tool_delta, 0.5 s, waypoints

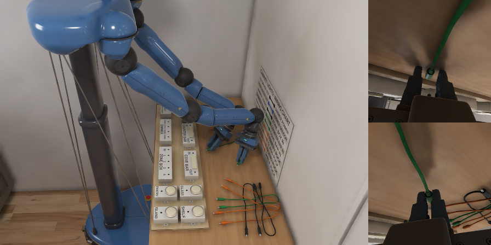R 271 1009 1059, -26 91 -33, 80 1 -60, 10. L 144 1040 1189, -58 76 -28, 43 0 -90, 25. Base. Camera 1059, 0 60 80, 100 -1 0

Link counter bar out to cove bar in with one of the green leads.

R500500500500500500490 L500500503500500500475 B500500500
